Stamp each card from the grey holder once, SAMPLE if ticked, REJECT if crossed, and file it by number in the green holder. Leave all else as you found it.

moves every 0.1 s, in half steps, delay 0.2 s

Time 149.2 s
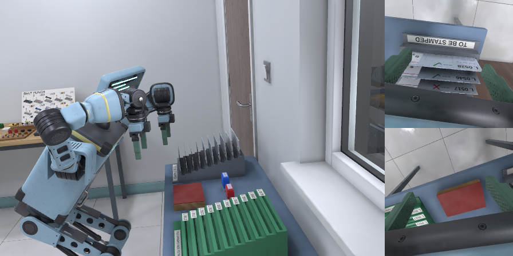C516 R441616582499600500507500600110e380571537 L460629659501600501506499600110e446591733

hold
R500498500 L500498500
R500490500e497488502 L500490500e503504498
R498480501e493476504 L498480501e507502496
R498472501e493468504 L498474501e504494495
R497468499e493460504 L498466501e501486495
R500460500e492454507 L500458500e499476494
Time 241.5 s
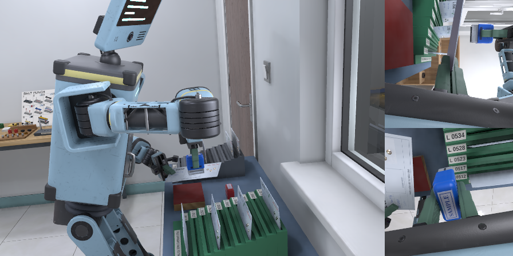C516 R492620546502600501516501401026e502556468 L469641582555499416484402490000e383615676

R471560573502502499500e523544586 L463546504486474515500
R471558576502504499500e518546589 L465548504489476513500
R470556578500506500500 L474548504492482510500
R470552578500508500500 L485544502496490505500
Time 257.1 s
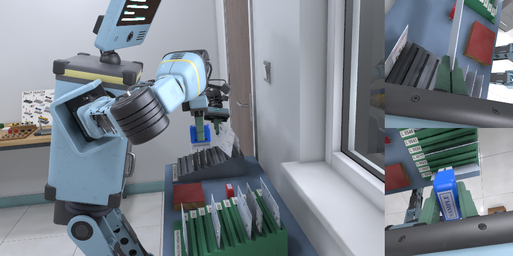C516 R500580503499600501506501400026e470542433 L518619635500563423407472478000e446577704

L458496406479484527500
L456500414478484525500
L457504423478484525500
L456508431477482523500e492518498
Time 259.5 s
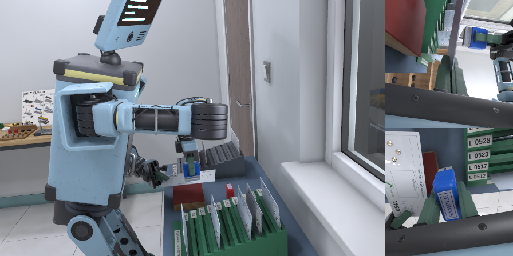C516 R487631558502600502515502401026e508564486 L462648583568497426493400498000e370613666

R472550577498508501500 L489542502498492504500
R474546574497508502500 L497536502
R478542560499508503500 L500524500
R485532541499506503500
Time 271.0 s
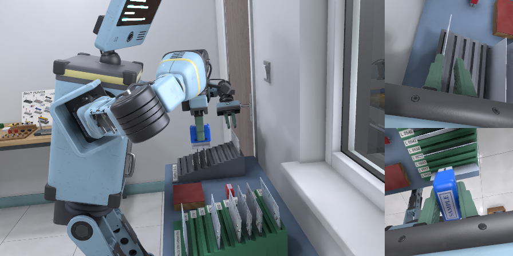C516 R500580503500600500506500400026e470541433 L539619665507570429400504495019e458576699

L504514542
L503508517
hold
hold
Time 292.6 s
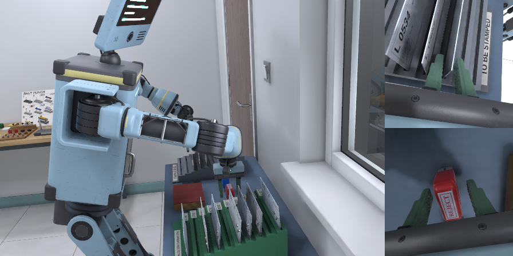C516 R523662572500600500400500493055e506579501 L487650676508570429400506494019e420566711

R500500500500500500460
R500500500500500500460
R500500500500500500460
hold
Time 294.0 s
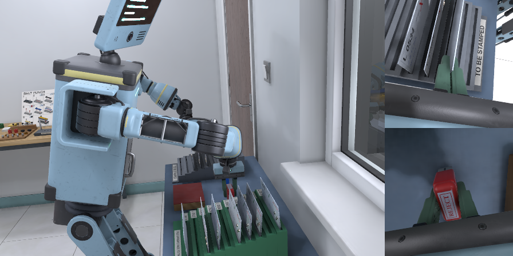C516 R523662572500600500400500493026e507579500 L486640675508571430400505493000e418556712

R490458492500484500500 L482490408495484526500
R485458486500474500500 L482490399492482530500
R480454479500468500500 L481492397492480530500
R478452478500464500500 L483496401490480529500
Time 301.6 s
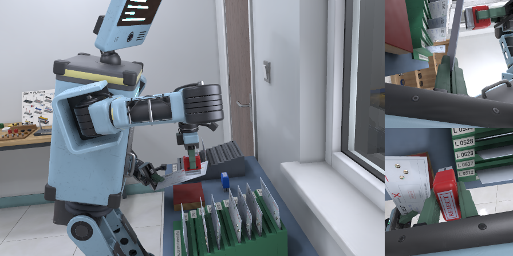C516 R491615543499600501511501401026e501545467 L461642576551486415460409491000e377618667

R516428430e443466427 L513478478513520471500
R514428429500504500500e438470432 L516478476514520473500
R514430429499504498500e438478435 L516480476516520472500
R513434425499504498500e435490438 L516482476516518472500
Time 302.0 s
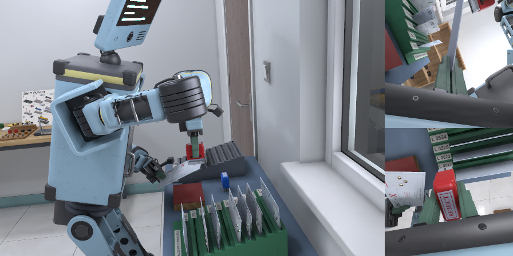C516 R495599527499600501509501400026e488538449 L464637571534486407439421490000e390622672

R515432424499504498500e434492444 L520480474516518472500
R515438424 L520480472517518474500
R513454432500502500500 L520482472517518474500
R512468446 L524480470517518474500
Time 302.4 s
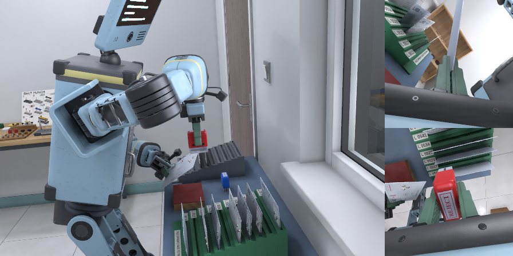C516 R498584510500600500507500400026e473537437 L468633565518493402423437490000e407624677

R508482470 L525482469520518474500
L524482467521516473500
L527484463522516475500
L528484460523516477500
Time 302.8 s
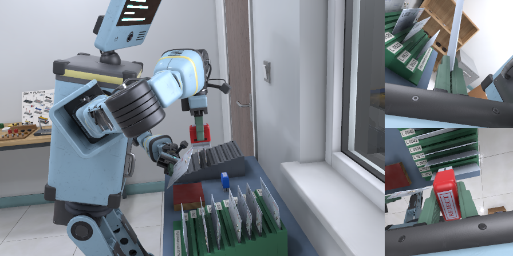C516 R500579503500600501506501400026e468538433 L473629558505505400411456493000e429623678

L528486458525514476500
L526488454526512477500
L527492451527510479500
R500500500 L528494449528508481500
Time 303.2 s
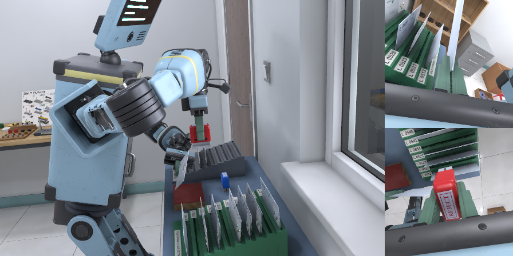C516 R500580503500600500506500400026e468538433 L479626548496524403404474497000e450620673

L528498446531506482500
L528506441531504482500
L523516437532502483500
L519528438533500485500
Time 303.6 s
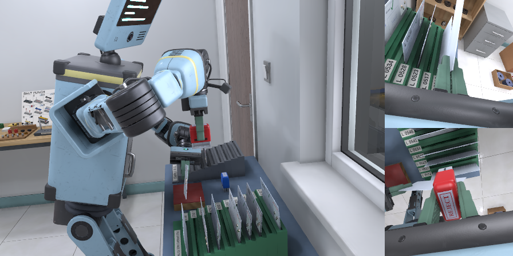C516 R500580503500600500506500400026e468538433 L484626536497546411401489498000e465620657

L514544445530498487500
L510556454524498490500
L504560472516498495500
L502554487508498498500
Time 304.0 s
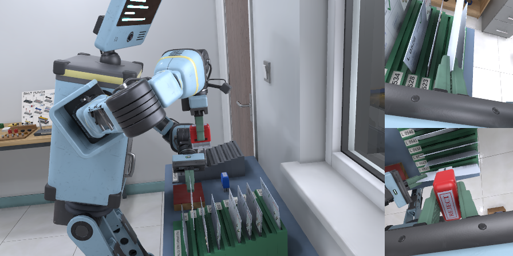C516 R500580503500600500506500400026e468538433 L488635524503565424400500496000e473619640

L498532497
L500508500
L500500500
hold
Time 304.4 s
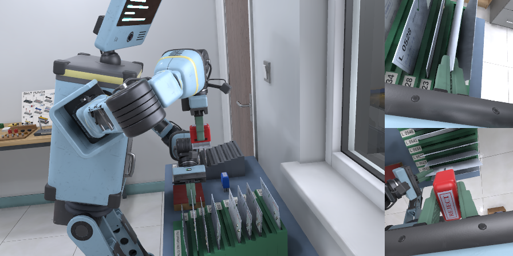C516 R500580503500600501506501400026e468538433 L488642522504567426400501495000e471621637

L500500500
L500504500
L500510500
L500516500
L501520502
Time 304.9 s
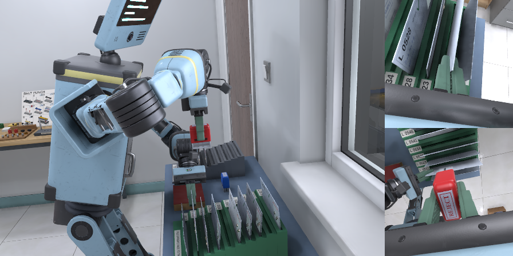C516 R500580503500600501506501400026e468538433 L488643522504567426400501495000e471621637

L500516504
L499512505501500502500
L499510503503500501500
L501512497507500500500
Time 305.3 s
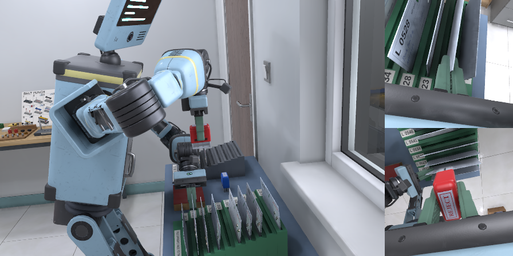C516 R500580503500600501506501400026e468538433 L488647522504567426400500495000e470622638

L500516496507500500500
L500516496504500500500
L499514498
L500510500
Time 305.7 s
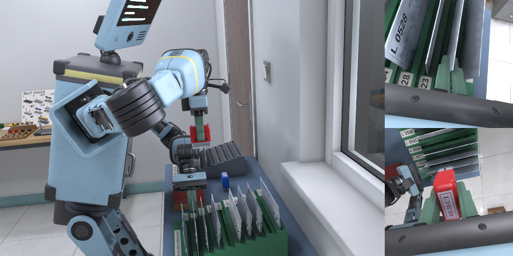C516 R500580503500600501506501400026e468538433 L488650522504570429400501495000e470622636

L500506500
hold
hold
L500502500501500502512
hold
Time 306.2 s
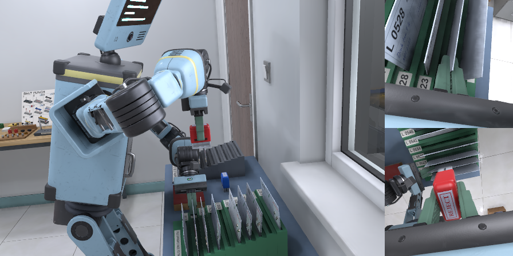C516 R500580503500600501506501400026e468538433 L488651522504571429400501495000e470622636

L500500500500500500500
hold
L500490507
L499472522
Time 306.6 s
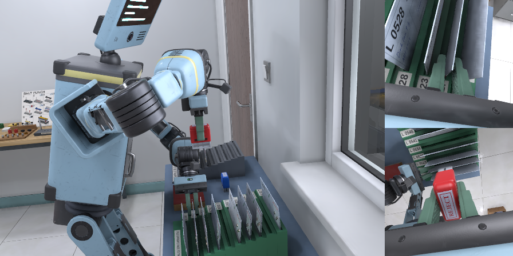C516 R500580503500600501506501400026e468538433 L488651522504571429400500495013e470622636

L500452535
L499436545
L497426553502498503500
L500418558501496506500e525466546
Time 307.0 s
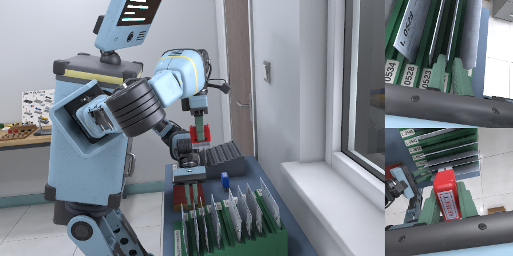C516 R500580503500600501506501400026e468538433 L488642529504571429400500495013e471620642

L501414560502494511506
L501414560502490515500
L500414563501490518500
L502418566500490519500
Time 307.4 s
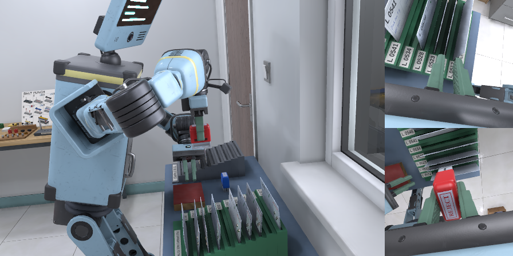C516 R500580503500600501506501400026e468538433 L488623542502572430401493489019e476612652

L505424571499488517500
L507428578496490516500
L508436584493492516500
L509446590492492514500
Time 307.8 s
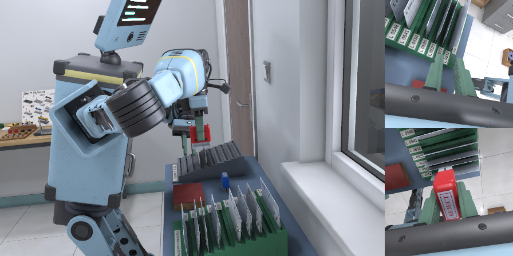C516 R500580503500600501506501400026e468538433 L489606558499571430404480482019e477604664

L510456594490494511500
L510466599488498507500
L511478601488500503500
L512490602489500497500
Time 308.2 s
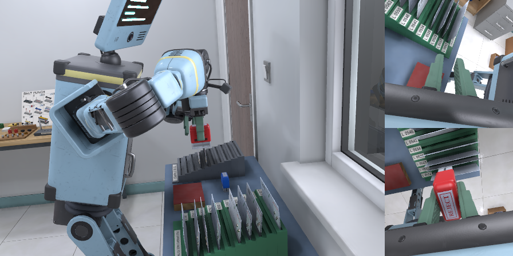C516 R500580503500600501506501400026e468538433 L491596579496565424406471480019e466598683

L510500603490502494500
L508508603491504493500
L508514603494506490500
L508520603497506488500
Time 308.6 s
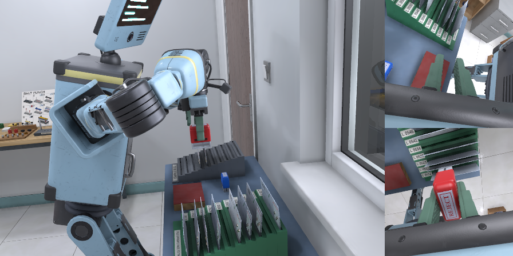C516 R500580503500600501506501400026e468538433 L493595602498559419405472483019e445592699

L506526604499506487500
L505530602501508486500
L504534600503508486500
L503538598505508485500
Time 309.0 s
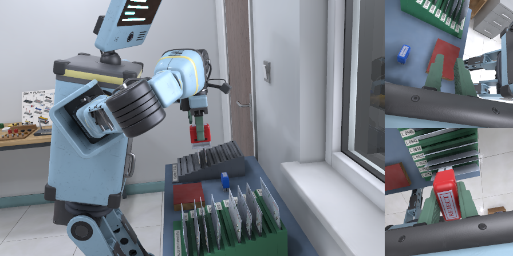C516 R500580503500600501506501400026e468538433 L495600625500557418402482488019e428581708

L501538592508506486500
L501536579509506488500
L500536570509506488500e494406510
L500544574509504488500e510380506
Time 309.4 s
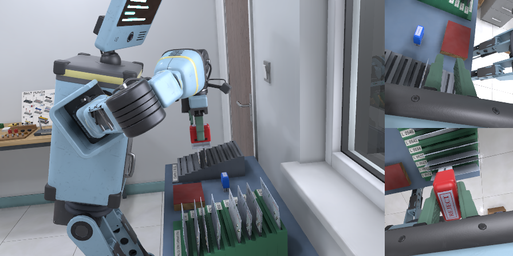C516 R500580503500600501506501400026e468538433 L495608645503561421401493491019e420568711

L500550586512504488500e511416498
L498562590513504490500e503474498
L497566588513502490500e497512502
L496564575509500492500e493536504
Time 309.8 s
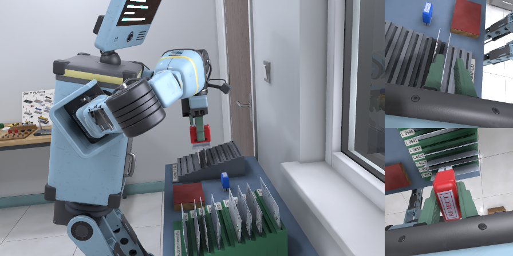C516 R500580503500600501506501400026e468538433 L495620663506567426400502494019e422551712

L496558556505500497500e491554501
L496540533e493546500
L498514513e497518499
hold
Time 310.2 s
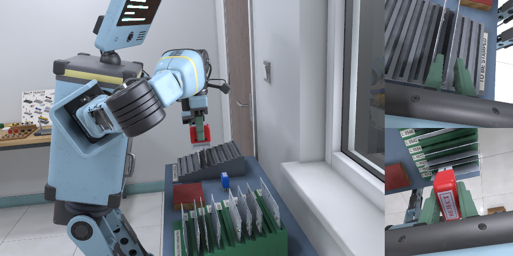C516 R500580503500600501506501400026e468538433 L494632676508569428400505494019e420561712

L499502498
hold
L500516500
L500538500
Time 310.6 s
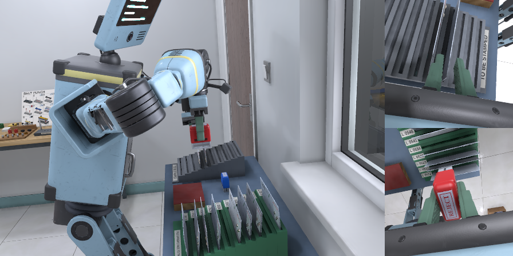C516 R500580503500600501506501400026e468538433 L494632676508570429400505494019e420561712

L502554499
L500560500
L500554500503500501500
L500540500
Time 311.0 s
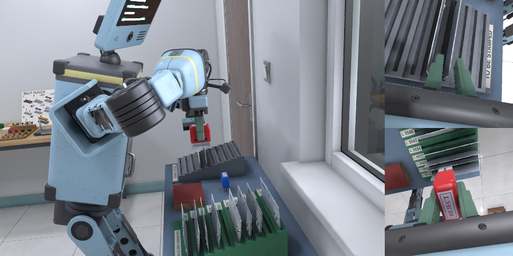C516 R500580503500600501506501400026e468538433 L494643676508570429400505494019e419574710

L500522500
L500510500
hold
L498500501500500500482
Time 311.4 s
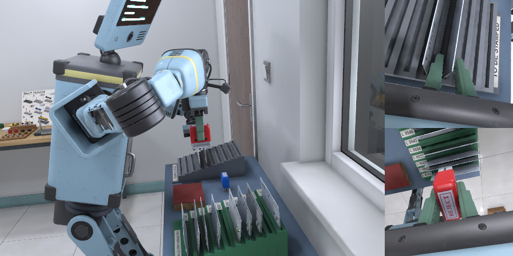C516 R500580503500600501506501400026e468538433 L495648676508570429400505494019e419579709

hold
hold
hold
hold
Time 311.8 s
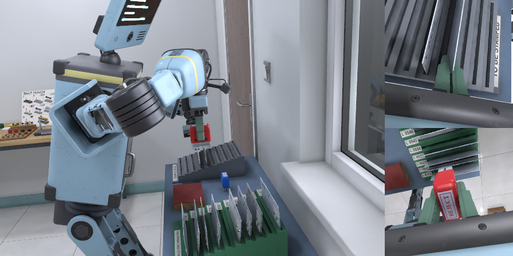C516 R500580503500600501506501400026e468538433 L495648676508570429400505494001e419579709

L500498500
L500496500
L500482500
L497464499
L497456499
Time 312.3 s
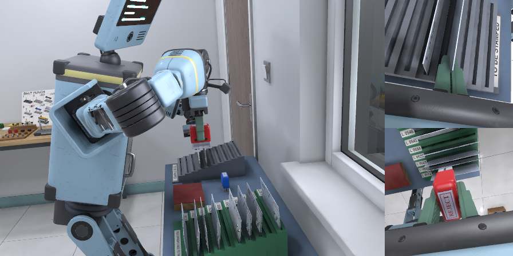C516 R500580503500600500506501400026e468538433 L494647676508570429400505494000e419577709

L498456497498500501500
L494464478497496507500
L489478455497492514500
L485488432496486521500
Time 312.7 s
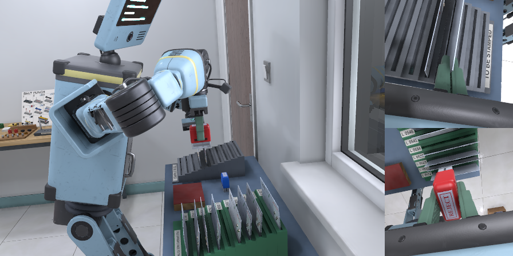C516 R500580503500600500506501400026e468538433 L493638674507570429400503493000e419567711

L481492414493482527500
L479492406490480529500
L480496407487480529500
L478498413487478529500
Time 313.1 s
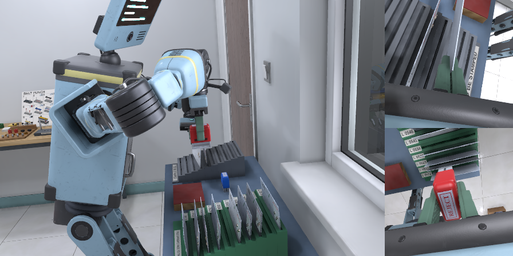C516 R500580503500600500506500400026e468538433 L490636656503567426403483481000e419566711

L480498419486478527500
L479500422483478526500
L480502423480478526500
L480504428480476526500
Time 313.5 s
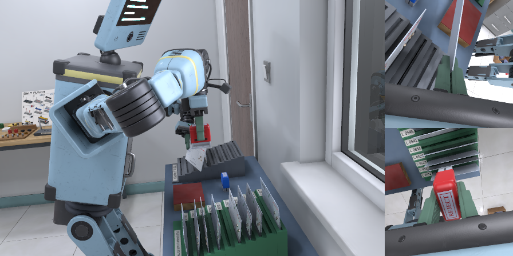C516 R500580503500600500506500400026e468538433 L485635638502559420414461469000e418572710

L482504434481476523500
L478504436480476521500
L480506440479476520500
R498508513 L480508442477476521500
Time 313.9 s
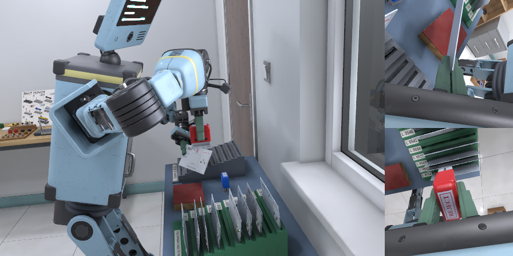C516 R500580503500600501506501400026e468538433 L480636623507548412429441462000e416579709

R493520532 L481508449477476521500
R490538550498498501500 L480508451476476519500
R491554563500496500500 L481510453477474516500
R494564571500494500500e558496547 L481510456479474515500
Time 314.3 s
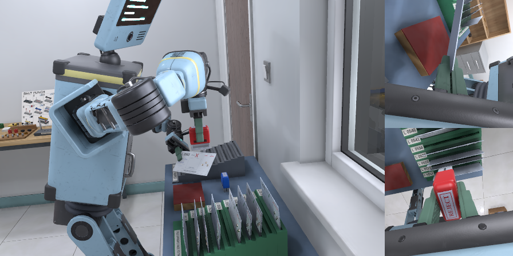C516 R498584509500600500507500400026e473538436 L476638610518533407447424462000e412587706

R494570571500494500500 L480510458477474516500
R494574569501494497500 L479512461477474516500
R494576569502492496500 L477514462477474516500
R492574568502492496500 L478514464479474515500
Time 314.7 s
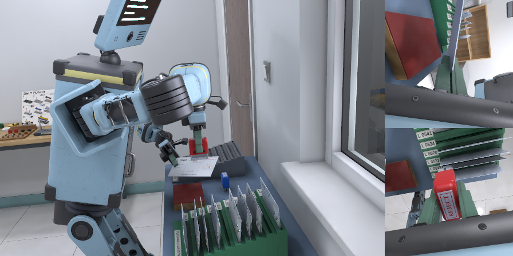C516 R497600524500600499511499401026e487539448 L472640601533520408464412468000e402597700

R487574568503494498500 L478518467479472515500
R483574569503496498500e550532572 L476518468478472513500
R481570570502496496500 L477518469478474513500
R479566571 L475522470478474513500
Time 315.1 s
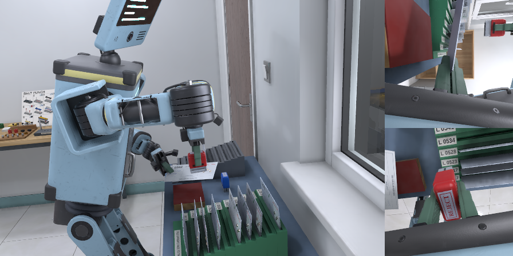C516 R494617540502600501516501401026e499546463 L467644593550510414480404478000e385607686

R476564573502500499500 L475524470478472513500
R472560575503502498500 L474528471479472512500
R467556578502504499500 L475534473480474514500
R467552578500506500500 L479538480486480511500
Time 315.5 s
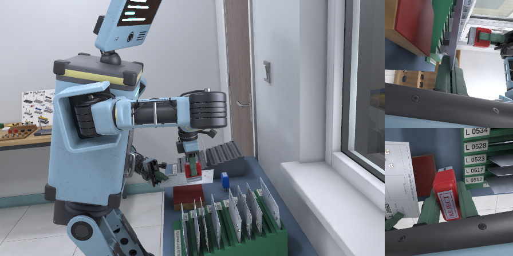C516 R489631556504600502517501401026e507556483 L462649587567502425494401492000e367611665

R468550582498508501500 L485542486490486506500
R469548581499508503500 L491540493495494503500
R472544575498508504500 L497532499
R478538557498508504500e490530569 L500520500
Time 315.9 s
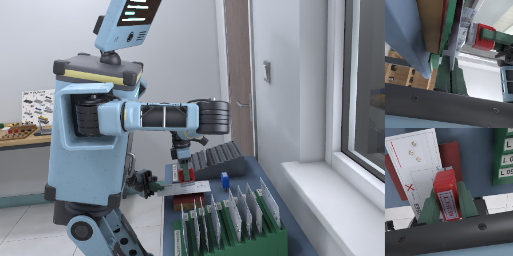C516 R482642574503600501511501401026e509567504 L458658584575500433500400500000e361613651

R488530538498506504500 L502508499
R495518519
R499508505 L500502500
hold
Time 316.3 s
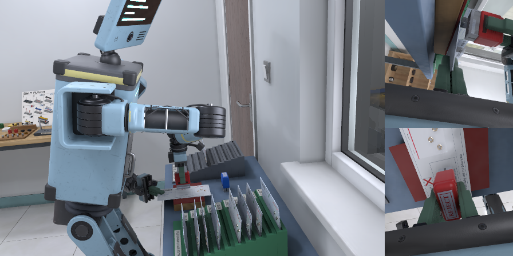C516 R478649583501600499507499400026e507572515 L458660584574499433500400500000e362614650

hold
R499516503
R500532504500502500500
R501536502
